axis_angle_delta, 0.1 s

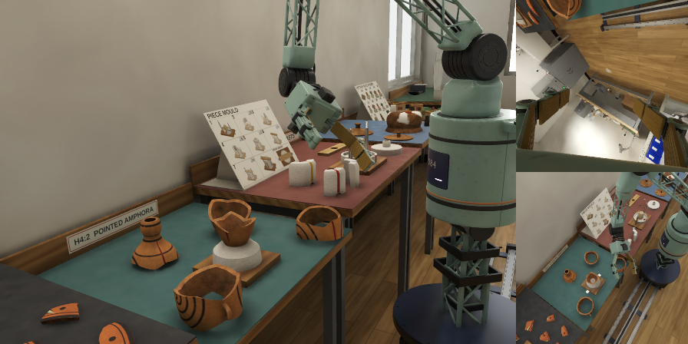R 592 373 1006, -7 90 -42, -84 -28 -46, 154. Base. Camera 924 1305 1235, -14 -96 -26, -99 16 -5

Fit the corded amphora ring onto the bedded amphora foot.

position: 3.1 -3.5 -1.1; rotation: -0.82 -0.53 0.21 16.9
base: 0.0 0.0 0.0
